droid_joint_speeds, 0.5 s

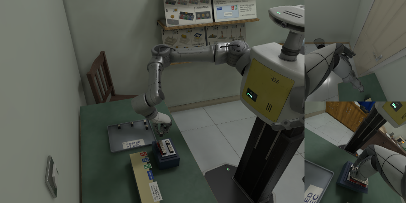R joints 71 50 -72 102 116 -91 -103, 533 -172 135, 5 -1 -100, -97 23 -5, 4, tips 16 36 134, 17 64 135, 7 48 68, -12 47 60. L joints 17 126 16 113 -82 77 -46, 501 379 583, 68 -32 -66, -19 -94 27, 104, tips 9 10 133, 25 -112 135, 6 -113 135, -11 -113 131. Torso joints 759. Base. Camera 888 542 939, -31 -73 -61, -92 39 0

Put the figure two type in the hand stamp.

[-0.01, -0.06, -0.02, 0.11, -0.05, 0.03, 0.06, 1.00, 0.000, 0.000, 0.000, 0.000, 0.000, 0.000, 0.000, 0.000, 0.000, 0.000, 0.000, 0.000, 0.00, 0.00, 0.00, 0.00, 0.00, 0.00, 0.00, 0.00, 0.000, 0.000, 0.000, 0.000, 0.000, 0.000, 0.000, 0.000, 0.000, 0.000, 0.000, 0.000, 0.000, 0.000, 0.000, 0.000]
